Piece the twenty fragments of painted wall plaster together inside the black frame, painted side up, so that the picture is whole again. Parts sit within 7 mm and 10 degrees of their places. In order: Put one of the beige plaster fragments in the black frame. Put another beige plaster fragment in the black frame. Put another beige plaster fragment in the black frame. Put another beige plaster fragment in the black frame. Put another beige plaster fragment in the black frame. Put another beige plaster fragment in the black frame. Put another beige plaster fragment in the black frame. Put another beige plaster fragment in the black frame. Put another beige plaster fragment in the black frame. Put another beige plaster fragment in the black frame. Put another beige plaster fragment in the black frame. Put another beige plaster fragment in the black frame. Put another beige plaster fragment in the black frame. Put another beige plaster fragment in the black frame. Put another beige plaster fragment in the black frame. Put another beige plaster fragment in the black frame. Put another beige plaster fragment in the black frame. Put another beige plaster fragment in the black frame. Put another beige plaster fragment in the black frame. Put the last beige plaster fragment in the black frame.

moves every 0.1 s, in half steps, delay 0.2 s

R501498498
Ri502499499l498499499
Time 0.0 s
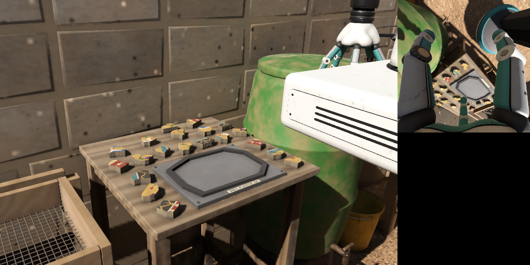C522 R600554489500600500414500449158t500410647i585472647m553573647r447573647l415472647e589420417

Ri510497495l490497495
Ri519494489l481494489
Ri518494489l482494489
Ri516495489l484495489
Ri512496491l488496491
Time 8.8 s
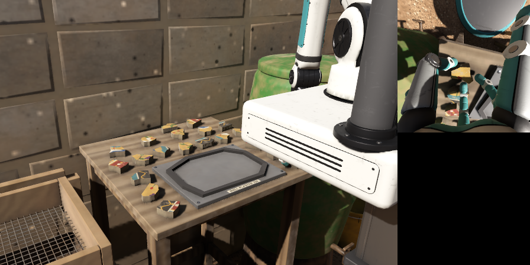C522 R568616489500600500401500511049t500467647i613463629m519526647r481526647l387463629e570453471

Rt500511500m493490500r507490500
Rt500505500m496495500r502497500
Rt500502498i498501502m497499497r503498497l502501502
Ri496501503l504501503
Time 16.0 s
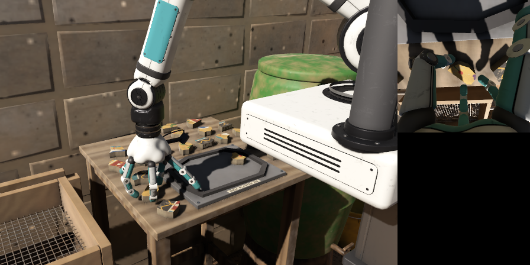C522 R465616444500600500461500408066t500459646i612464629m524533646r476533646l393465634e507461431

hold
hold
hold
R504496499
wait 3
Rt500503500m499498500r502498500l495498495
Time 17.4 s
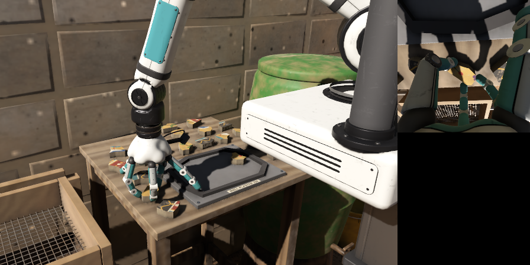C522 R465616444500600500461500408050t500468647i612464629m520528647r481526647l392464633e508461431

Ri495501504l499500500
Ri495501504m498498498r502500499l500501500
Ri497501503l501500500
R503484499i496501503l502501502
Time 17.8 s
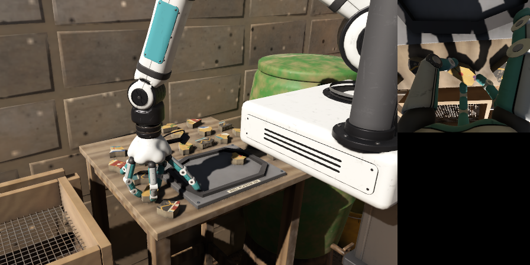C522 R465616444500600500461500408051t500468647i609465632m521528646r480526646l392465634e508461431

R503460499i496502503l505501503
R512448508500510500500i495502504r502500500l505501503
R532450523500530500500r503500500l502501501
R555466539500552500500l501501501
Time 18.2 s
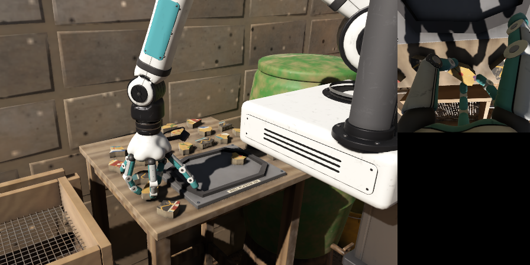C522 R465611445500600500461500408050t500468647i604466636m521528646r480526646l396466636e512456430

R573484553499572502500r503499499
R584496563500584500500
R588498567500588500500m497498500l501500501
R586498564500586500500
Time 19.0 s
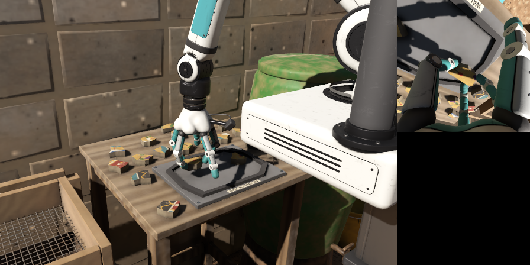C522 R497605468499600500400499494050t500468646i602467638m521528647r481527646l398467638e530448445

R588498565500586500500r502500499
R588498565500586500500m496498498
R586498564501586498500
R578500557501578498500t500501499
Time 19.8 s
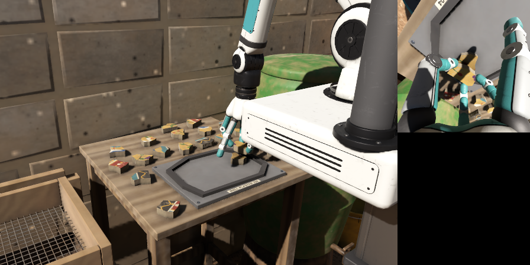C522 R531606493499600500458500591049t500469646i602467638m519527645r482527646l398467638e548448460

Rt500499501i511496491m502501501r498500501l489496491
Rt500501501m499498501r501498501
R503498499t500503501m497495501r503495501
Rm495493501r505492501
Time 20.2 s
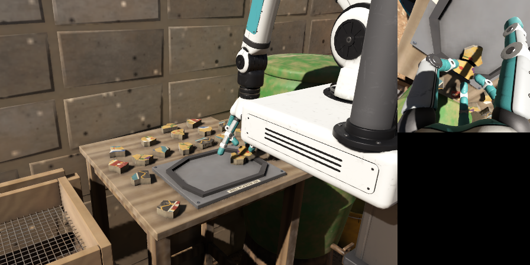C522 R532606494500600500462500592048t500469646i607465635m519527646r481526646l393465634e548449460

Rt500504500m497496500r502496500
Rt500505500m497496500r503496500
Rt500503499i499500500m498498499r502498499
Rt500499500i501500500m500500499r500501500
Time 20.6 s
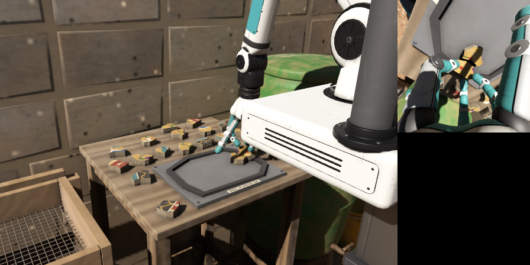C522 R532606494500600500461500592036t500474646i612463630m515521647r485520647l388463629e548449460

R502494501t500495500m503504500r497505500
R503486499t500492500m505507500r494508500
R501486498500486500500t500490500m506509500r493509500
R499492497500464500500t500489500m507509500r493509500
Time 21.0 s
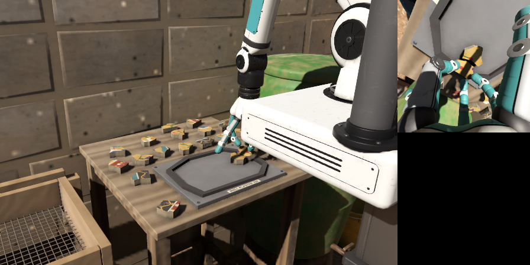C522 R532605494500600500461500592038t500473646i613463629m516522646r485522647l387463629e549448459

R499498497500440500500t500489500m507510500r493509500
R497498495500418500500t500489500m507510500r493510500
R498498493500406500500
R498498493500404500500
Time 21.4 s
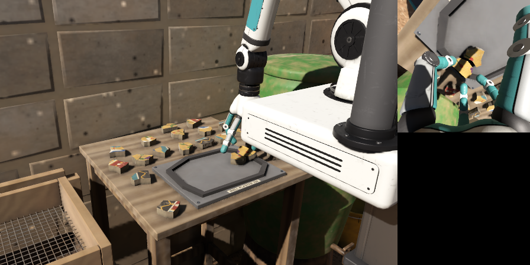C522 R531604494500600500433500574064t500459646i613463629m523532646r477532646l387463629e548447458

R497500495500402500500t500498500
R497500495500402500500
R497498495500402500500
R497498495500404500500
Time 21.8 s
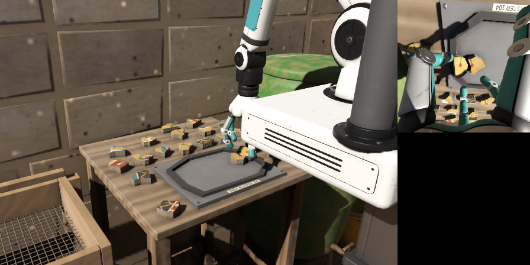C522 R530604493500600500401500510078t500453646i613463629m527538646r473538647l387463629e548447458

R497500495500414500500
R499502496500432500500
R501502496500458500500
R501500498500482500500
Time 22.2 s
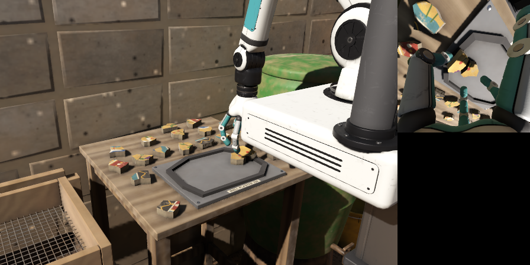C522 R529604492500600500416500446078t500453646i613463629m527538646r472538647l387463629e547447458

hold
hold
R504502499
R504520499
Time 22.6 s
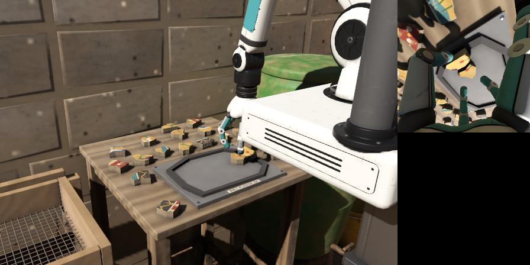C522 R529605491500600500424500435078t500453646i613463629m527538646r472538647l387463629e547447458

R504536499499502502500
R502536501
R502524501
R497510497
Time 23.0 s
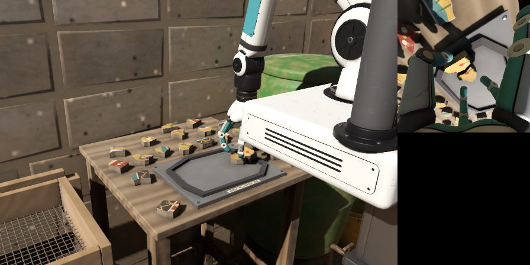C522 R529610491500600500423500436078t500453646i613463629m527538646r472538647l387463629e545452462

R494500494
R492498491
R492498493
R494500494
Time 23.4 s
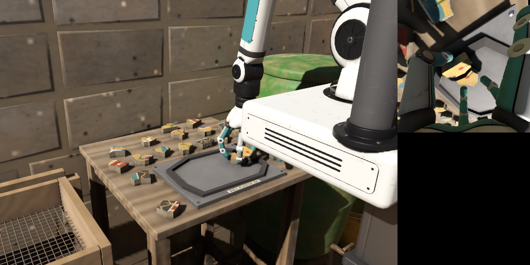C522 R528612491500600500423500436078t500453646i613463629m527538646r472538647l387463629e544453463

R496500494
R497498495
R499498497
R502498501
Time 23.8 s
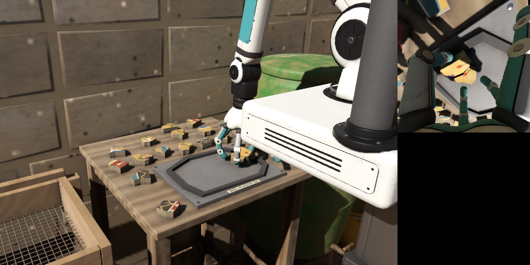C522 R526612490500600500423500436078t500453646i613463629m527538646r472538647l387463629e543453462

R508498502
R511498506
R511498506
hold
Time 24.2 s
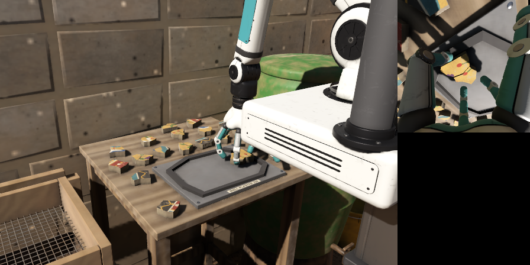C522 R527612490500600500423500436078t500453646i613463629m527538646r472538647l387463629e543453463

hold
hold
R510500503
R516502507
R516502507
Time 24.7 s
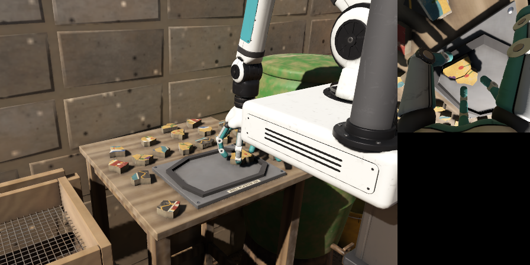C522 R528612491500600500423500436078t500453646i613463629m527538646r472538647l387463629e544453463

R513500504
R510498503
R508498502
hold
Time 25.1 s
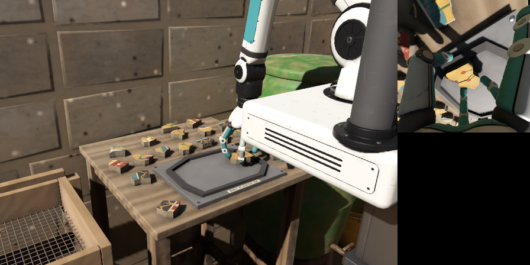C522 R531613492499600500423500436078t500453646i613463629m527538646r472538647l387463629e545453464

hold
R501496498
R499490497
R497472497
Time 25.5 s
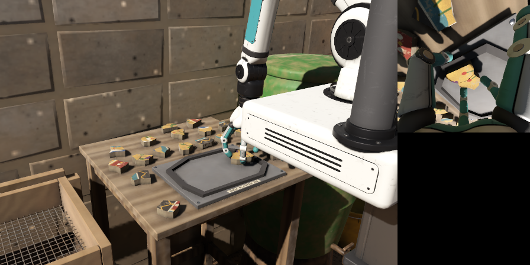C522 R531613493499600500423500436078t500453646i613463629m527538646r472538647l387463629e546453464

R499458497
R501468498
hold
hold
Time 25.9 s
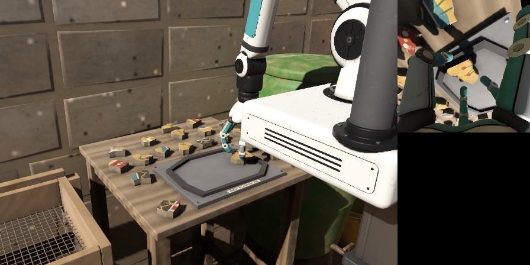C522 R530606492499600500423500436078t500453646i613463629m527538646r472538647l387463629e548448459

hold
R490496524500508500500t500501500m500499500r501499500
R476494549500518500500t500505500m498496500r503496500
R462496576500528500500t500508500m496493500r505493500
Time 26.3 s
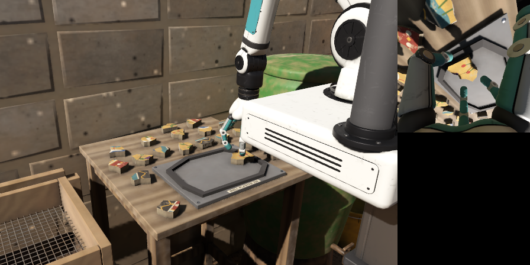C522 R530606493500600500423500437078t500453646i613463629m527538646r472538647l387463629e547449460

R452498594500534500500t500510500m494492500r506491500
R449498603500536500500t500503500m499499500r501498500
R449498603500536500500t500514496i497501503m493490497r507490497l502501502
R450498601500538500500t500501500i500500501m499499500r501498500l500500499
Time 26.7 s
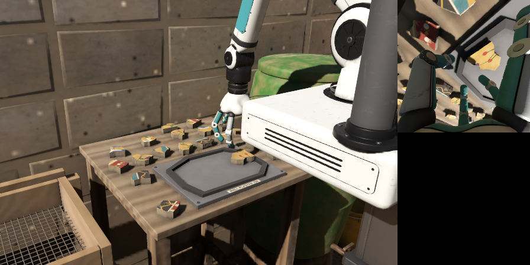C522 R521606511500600500411500455061t500462646i613463629m523531646r477531647l387463629e544456467

R448498601502538501500t500502501m498498501r502497501l500500499
R447498603502538501500t500502500m499498500r502498500l499500499
R447498603502538501500t500517493i497501502m491488495r509488494l503501503
R449498603502536501500t500500501i501500499m499499500r500501500l499500500
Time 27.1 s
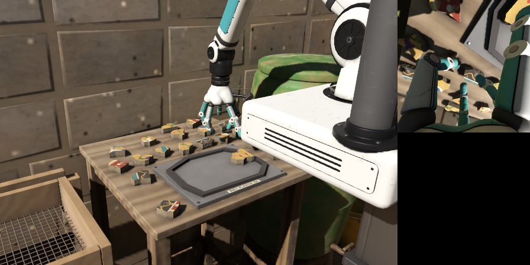C522 R510606533500600499402500482054t500466646i612464630m521529646r480528647l389464630e540467475

R450498601502536501500i503499497r498503502
R453498592502534501500t500490504i503499498
R458498583502530501500i504499496
R463502574501526503500i502499498m501501501r499501500
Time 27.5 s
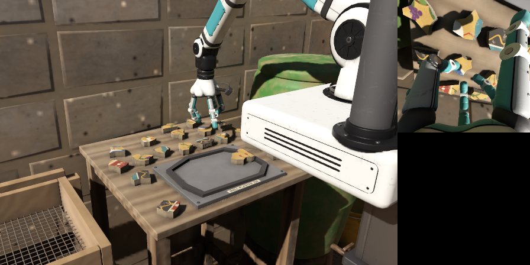C522 R499606556501600499401501510048t500468646i610464632m519526646r481526646l387463629e535485483

R468514565501522503500
R476520549504518501500
R487512525
hold
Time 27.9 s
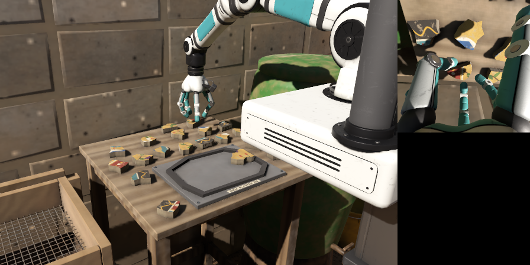C522 R491608571500600499404501529052t500466646i613463629m520527647r480527647l387463629e533506488

hold
hold
R500516500
R499532502
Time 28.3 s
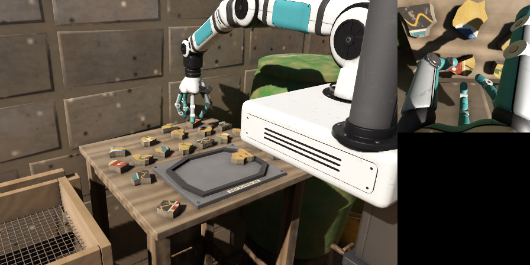C522 R490609573500600500405500531052t500466646i613463629m520527647r480527647l387463629e533508488

R500534500
R503520499
R503508499
hold
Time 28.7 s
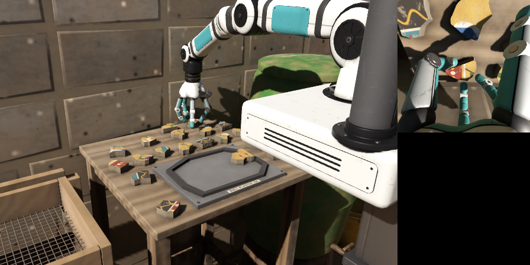C522 R490615573500600500405500531051t500466646i613463629m520527647r481527647l387463629e533513489

hold
R501484498r499501500
R501470498
R503464499
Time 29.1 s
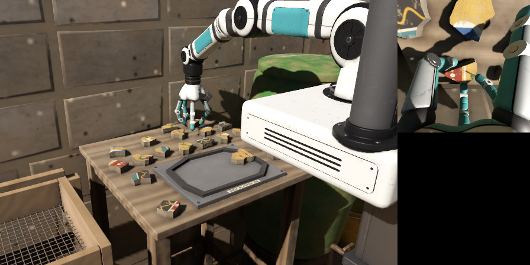C522 R490616573500600501405500531052t500466646i613463629m520527647r480527647l387463629e533513489

R503468499
R503478499
hold
hold
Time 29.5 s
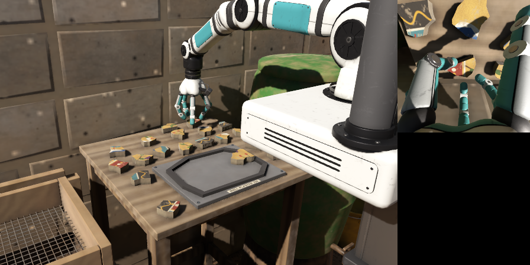C522 R490610573500600501405500531052t500466646i613463629m520527647r480527646l387463629e533508488

hold
R501516498
R501534496r499502501
R501534496498500499500
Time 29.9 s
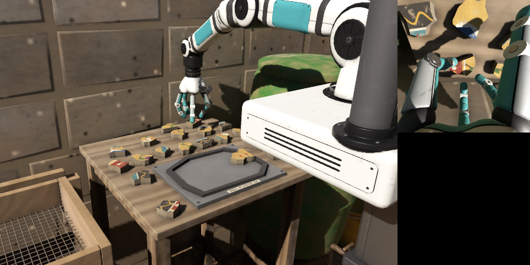C522 R490610573500600501405500531052t500466646i613463629m520527647r480527646l387463629e533509489

R503520499r499501500
R503508497
R503502497
Rr499500500
